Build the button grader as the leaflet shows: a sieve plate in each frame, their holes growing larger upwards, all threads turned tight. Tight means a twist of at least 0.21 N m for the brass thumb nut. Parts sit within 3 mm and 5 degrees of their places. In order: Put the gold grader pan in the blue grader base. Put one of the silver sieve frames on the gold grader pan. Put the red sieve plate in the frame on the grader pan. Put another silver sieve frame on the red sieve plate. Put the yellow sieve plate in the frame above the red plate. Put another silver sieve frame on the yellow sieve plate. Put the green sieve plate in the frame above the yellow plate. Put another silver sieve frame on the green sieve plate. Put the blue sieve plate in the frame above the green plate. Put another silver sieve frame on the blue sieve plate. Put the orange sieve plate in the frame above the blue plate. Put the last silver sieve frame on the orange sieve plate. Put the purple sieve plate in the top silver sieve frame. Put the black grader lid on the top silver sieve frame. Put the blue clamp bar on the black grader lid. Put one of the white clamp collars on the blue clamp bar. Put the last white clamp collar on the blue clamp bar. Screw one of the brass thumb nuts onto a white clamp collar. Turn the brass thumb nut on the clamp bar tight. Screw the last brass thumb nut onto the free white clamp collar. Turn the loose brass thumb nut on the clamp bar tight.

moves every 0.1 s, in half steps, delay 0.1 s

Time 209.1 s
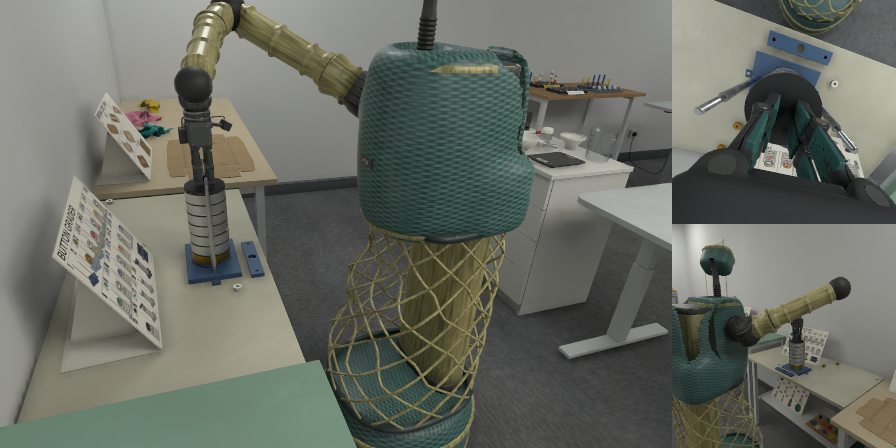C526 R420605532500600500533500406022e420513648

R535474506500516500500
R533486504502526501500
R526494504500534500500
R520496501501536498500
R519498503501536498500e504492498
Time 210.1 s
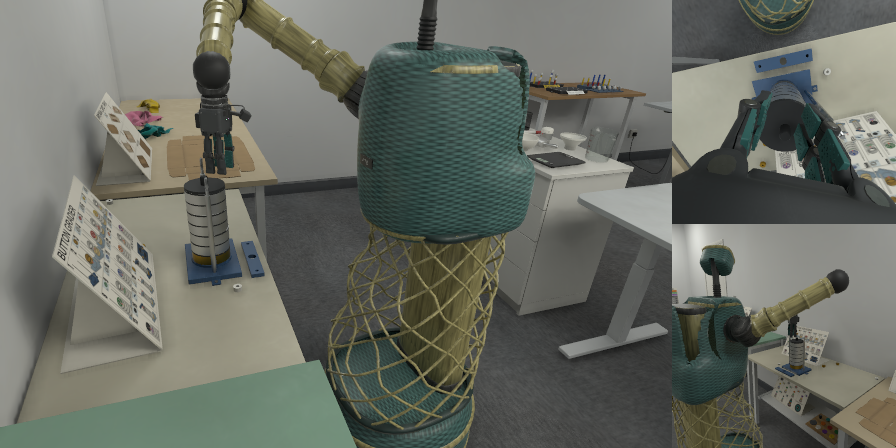C526 R432598534500600500477499403042e425503649

R514500502501536498500
R514500502501538498500
R514500502500538500500
R516500503500536500500
R516500503502536501500
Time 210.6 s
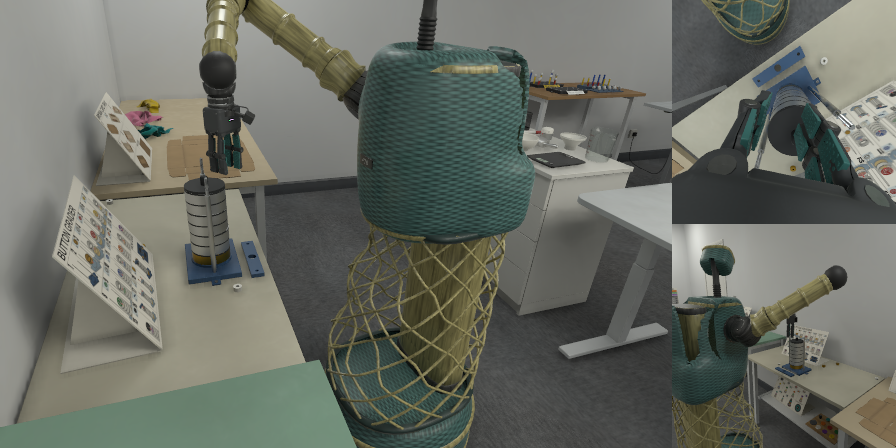C526 R436598535500600500445500416042e428499648

R514500502502538501500
R516500500500538500500
R517500501500536500500
R517502504500536500500
R519502503500536500500
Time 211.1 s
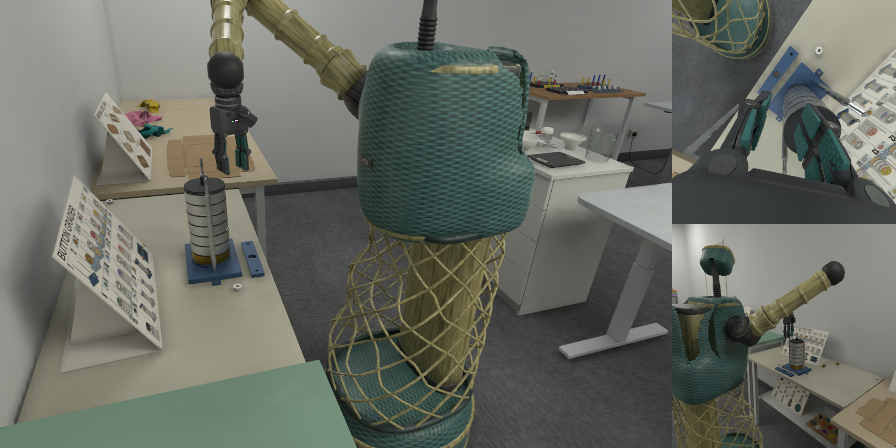C526 R440598536499600500420500440042e431494646

R520502501500536500500
R523506504501534498500
R527516505501528498500
R527540505500516500500
R524568502
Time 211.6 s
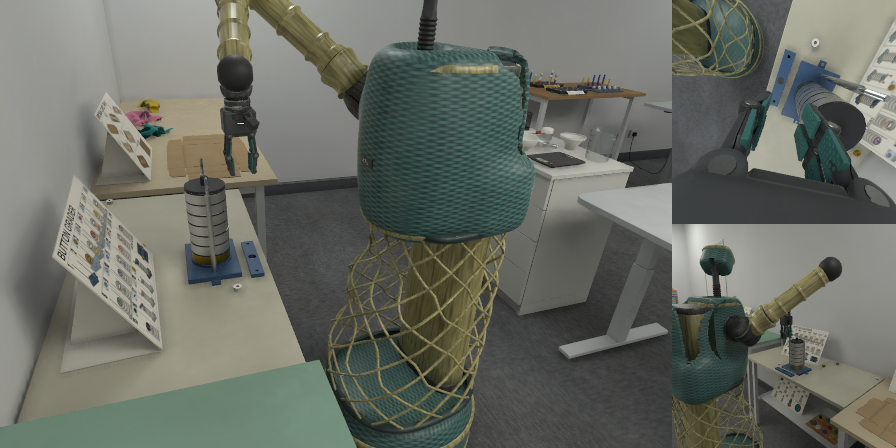C526 R445600537500600500406500465042e433490644

R514592502
R504604501
R502610501
R502608501
R500606500e457554445
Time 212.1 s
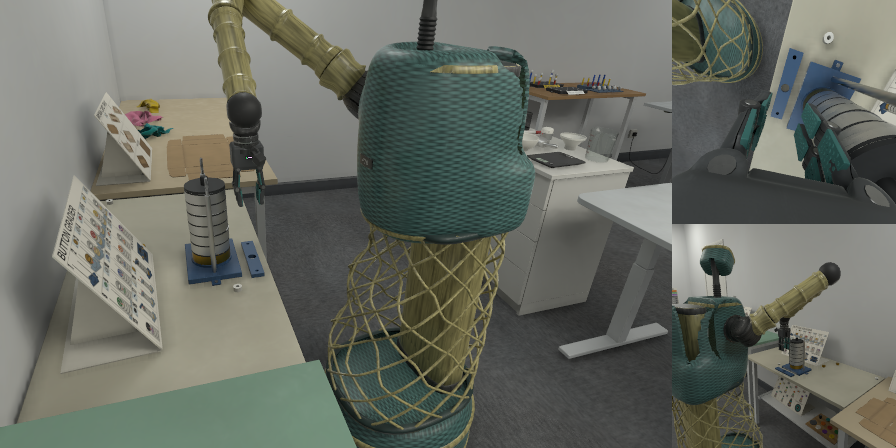C526 R448627537500600500406500467042e422499628

R500602500
R502580501
R502554501
R503526500
R500508500
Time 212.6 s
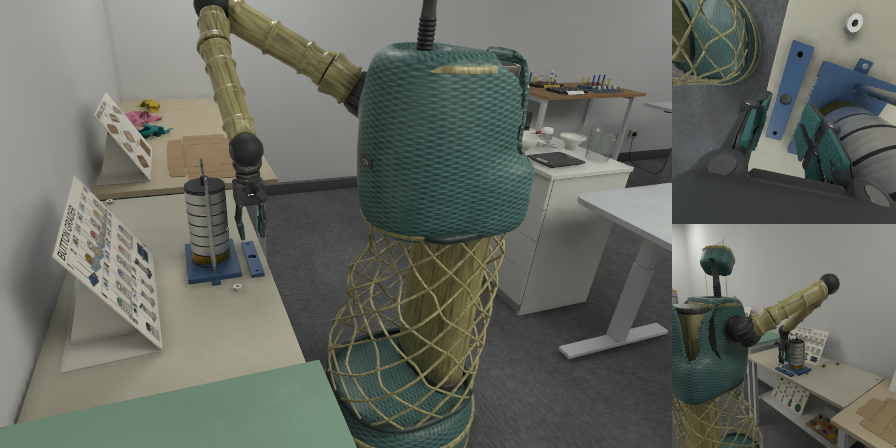C526 R448649537500600500406500467042e415509618

hold
hold
R501520496500500500510
R501542493
R499562489
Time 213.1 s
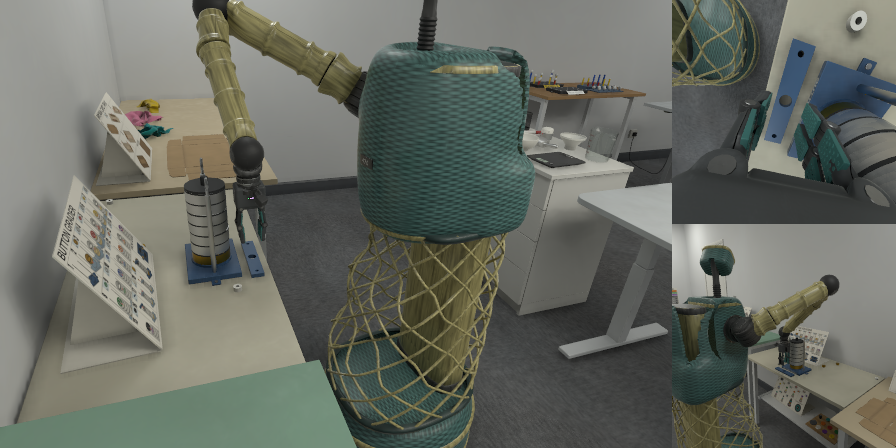C526 R448652537500600500406500467050e413512615

R499568489
R501558496
R501540498
R501518498
R501506498
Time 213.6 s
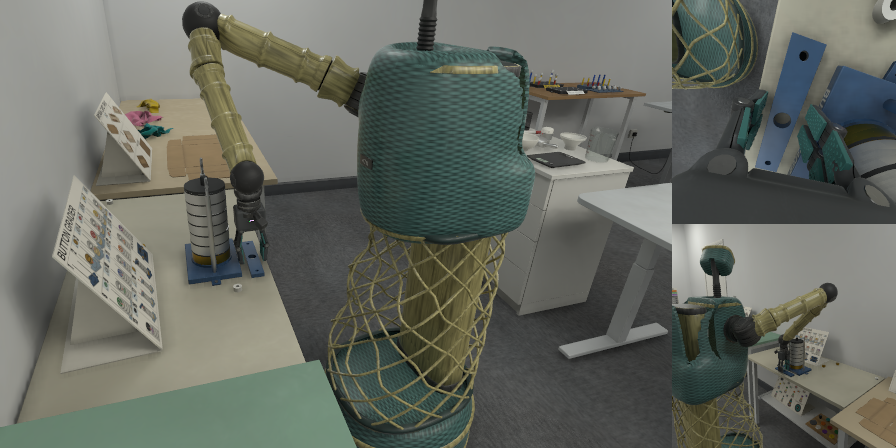C526 R448666535500600500406500467052e409522608

hold
hold
R500498500500500500460
R500498500500500500460
R500500500500500500460
